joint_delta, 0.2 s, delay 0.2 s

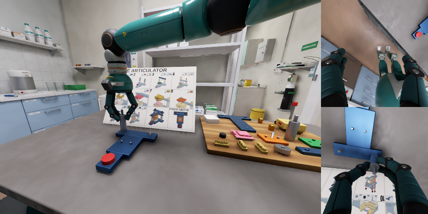R joints 103 33 -85 62 -82 82 167, 584 -62 78, 3 -1 -100, 45 89 0, 12, tips 0 -17 145, 12 12 146, -12 12 146. L joints 104 78 -66 115 -69 98 -27, 398 227 232, 0 0 -100, 0 -100 0, 126, tips 0 75 145, 12 -74 147, -12 -74 147. Torso joints 467. Base. Head -24 14. Camera 193 -38 206, 88 -39 -25, -41 -91 0

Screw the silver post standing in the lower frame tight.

R498498505497497504380509t500496500i500505500m500505500 B500500500
